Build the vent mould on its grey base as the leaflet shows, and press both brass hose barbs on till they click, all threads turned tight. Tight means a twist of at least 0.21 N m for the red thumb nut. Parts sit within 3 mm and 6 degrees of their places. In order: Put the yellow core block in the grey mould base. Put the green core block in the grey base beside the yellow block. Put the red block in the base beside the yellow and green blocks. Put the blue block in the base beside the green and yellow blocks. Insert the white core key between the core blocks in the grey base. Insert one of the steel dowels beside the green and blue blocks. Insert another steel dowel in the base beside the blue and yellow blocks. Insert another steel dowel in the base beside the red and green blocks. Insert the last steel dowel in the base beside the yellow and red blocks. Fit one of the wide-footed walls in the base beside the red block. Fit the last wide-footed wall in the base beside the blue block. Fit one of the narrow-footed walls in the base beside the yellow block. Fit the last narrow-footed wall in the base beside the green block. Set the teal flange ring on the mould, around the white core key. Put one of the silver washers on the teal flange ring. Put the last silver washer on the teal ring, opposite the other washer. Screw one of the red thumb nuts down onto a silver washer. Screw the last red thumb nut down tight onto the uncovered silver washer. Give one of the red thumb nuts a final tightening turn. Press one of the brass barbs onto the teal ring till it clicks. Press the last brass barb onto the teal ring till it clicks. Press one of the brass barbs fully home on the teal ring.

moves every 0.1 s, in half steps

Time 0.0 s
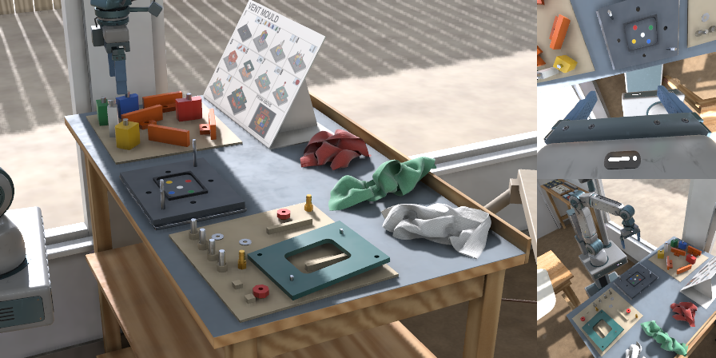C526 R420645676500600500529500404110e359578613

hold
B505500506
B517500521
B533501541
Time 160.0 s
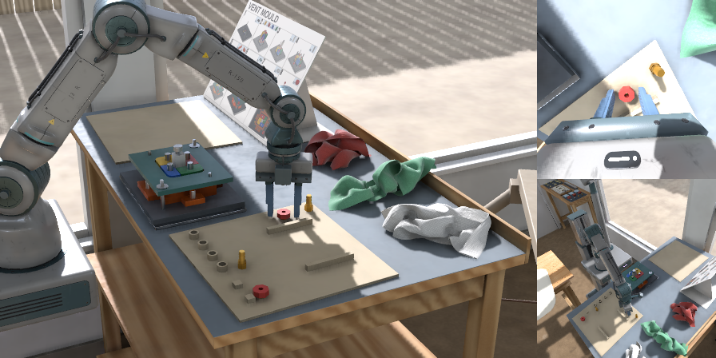C526 R506703638499600500600501493042e434596621

hold
hold
R500500500500500500460
R500500500500500500460
R500500500500500500460
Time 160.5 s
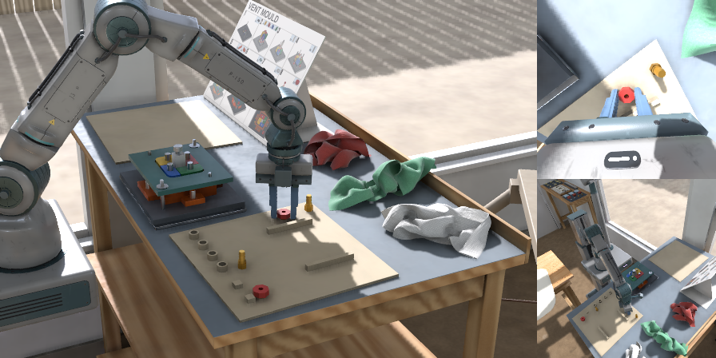C526 R506703638499600500600501493026e434597621

R500500500500500500490
R500500500500500500490
R500500500500500500490
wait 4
R498476501500496500500
R492452501500492500500
R468432501499482498500
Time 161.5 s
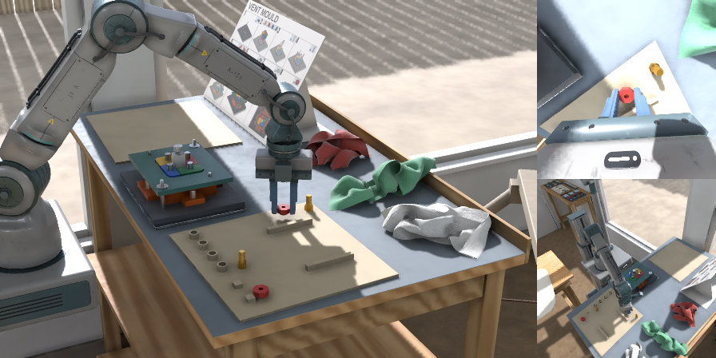C526 R506699639500600500600500495026e432595621

R440430503500476500500
R412436504500470500500
R397446504501468502500
R389454505501468502500
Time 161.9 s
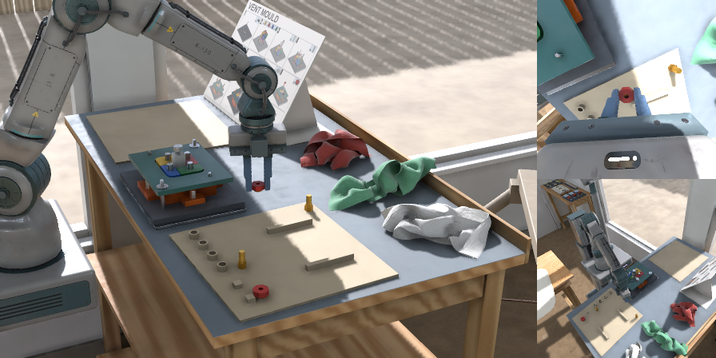C526 R490686639500600500599500514026e415586620

R389454505499468503500
R389454505498468501500
R391454505499468503500
R391454506501468502500
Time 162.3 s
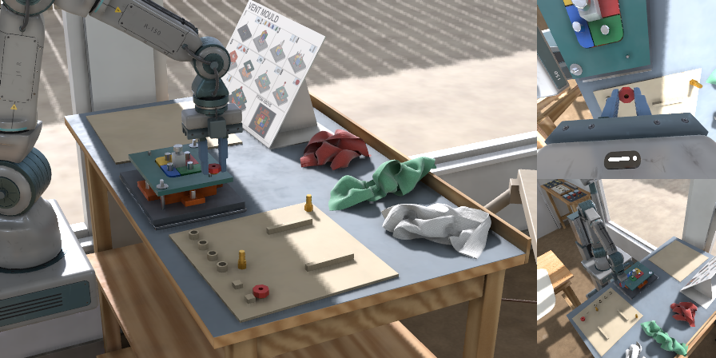C526 R468677640500600499593500536026e391579622

R391456506501470502500
R398464506501472502500
R408478504501474502500
R440504503501480502500
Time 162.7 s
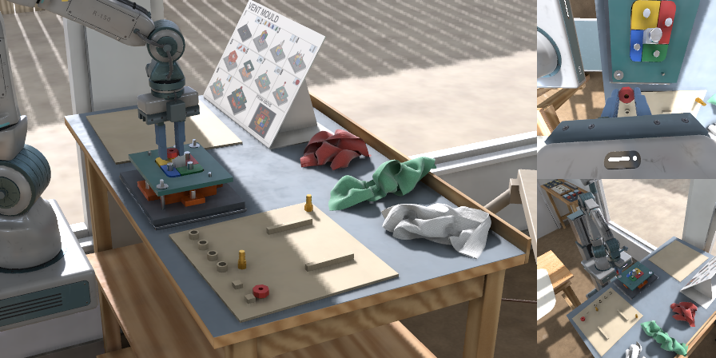C526 R448670642500600500584500554026e368578625

R468522501500488500500
R491522500498494501500
hold
hold
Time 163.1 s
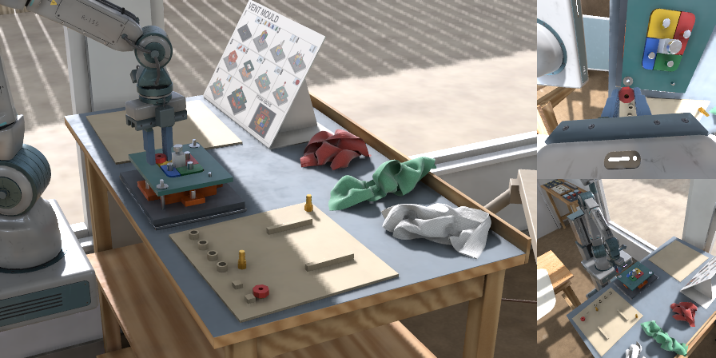C526 R444673642500600499581501559026e365578625

hold
R503518503
R502534504
R502546505502500499500
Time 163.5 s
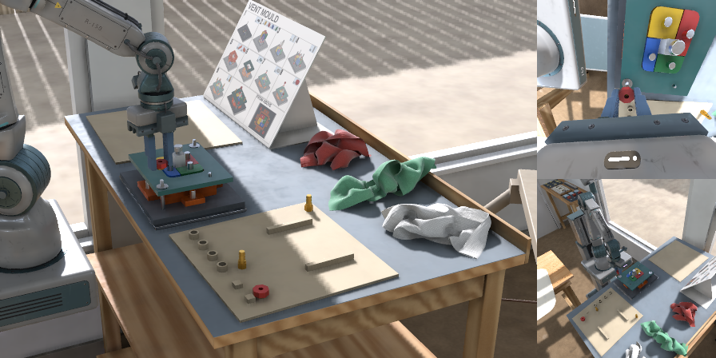C526 R444678642500600499581501559026e367578625

R502542504
R501534502
R500524500
hold
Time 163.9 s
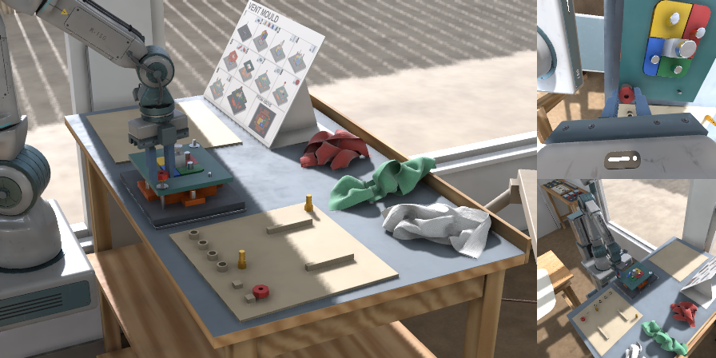C526 R444683642501600500581500558026e371578624

R500508500
hold
hold
hold
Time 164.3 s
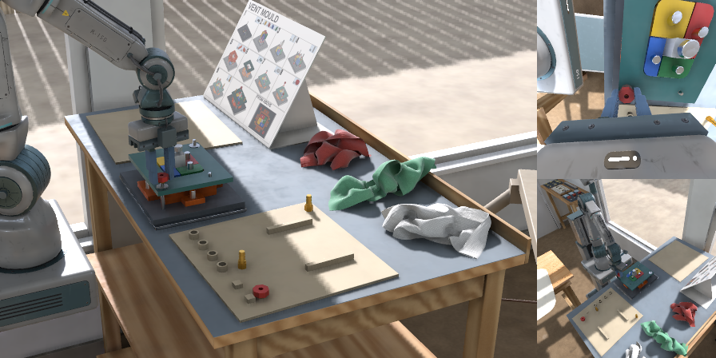C526 R444684642500600500581500558026e372578624

R501506502
R501514502500508500500
R501512502500544500500
R501506502500586500500
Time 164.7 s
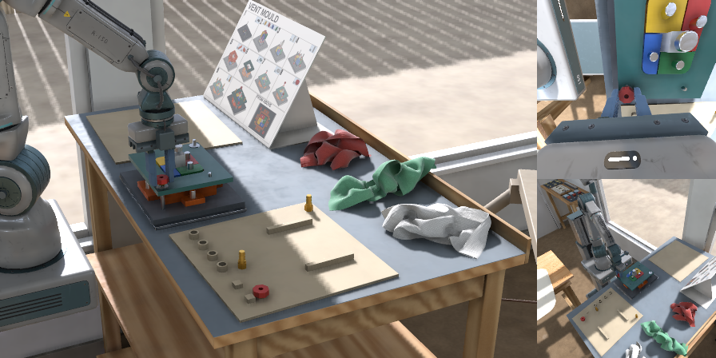C526 R444685642500600499590500543026e373578624

R501506502502614499500
R501506502502620499500
R501506502500620500500e500502511
R501506502500620500500
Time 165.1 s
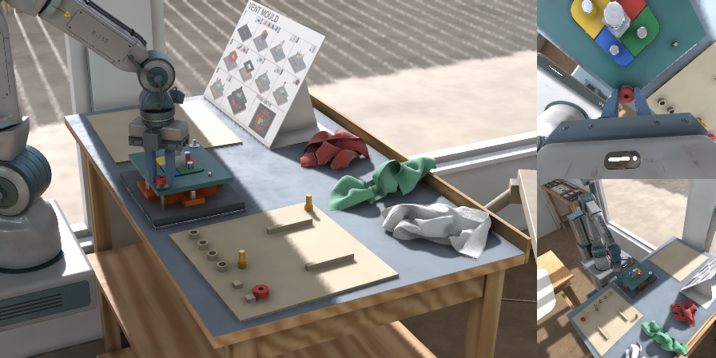C526 R444685642500600499593500464026e373578625

R501506502501620497500
R501506502501620497500
R501506502501620497500
R501506502500622500500
